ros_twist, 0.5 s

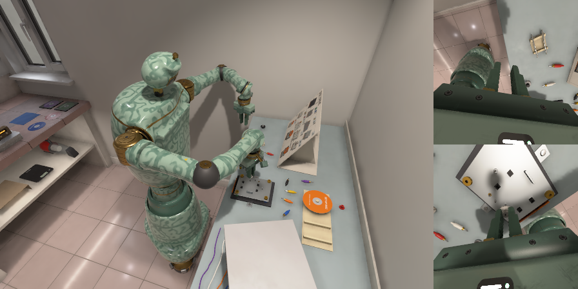R 499 -16 73, 0 0 -100, -50 -86 0, 11. L 393 313 133, 1 0 -100, 91 -42 1, 21. Base. Camera 617 -753 857, -27 73 -63, 95 31 -5

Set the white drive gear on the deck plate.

right_twist: {linear: {x: 0.000, y: 0.000, z: -0.021}, angular: {x: 0.02, y: 0.00, z: 0.00}}
right_gripper: {position: 0.007}
left_twist: {linear: {x: 0.000, y: 0.000, z: 0.000}, angular: {x: 0.00, y: 0.00, z: 0.00}}
left_gripper: {position: 0.021}
cmd_vel: {linear: {x: 0.000, y: 0.000}, angular: {z: 0.000}}
